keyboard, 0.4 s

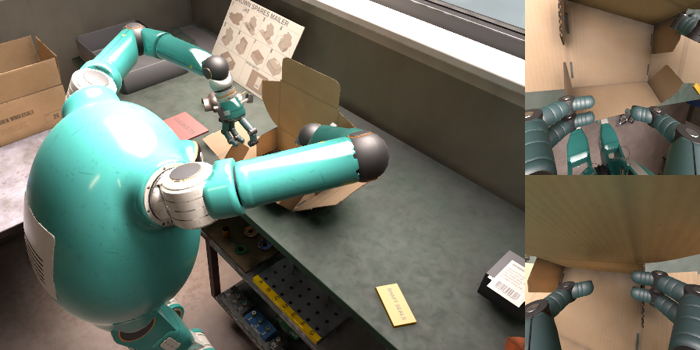R 161 882 1127, 16 75 64, 79 29 -54, 46, tips 0 -32 130, 12 31 130, -12 30 130. L -48 854 1144, 33 90 -27, 59 -42 -69, 44, tips 0 31 130, 12 -30 131, -12 -30 131. Base. Camera 982, 0 64 76, 100 0 0

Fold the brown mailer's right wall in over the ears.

R> r1 z7 L> f12 w15 k2 l1 z2
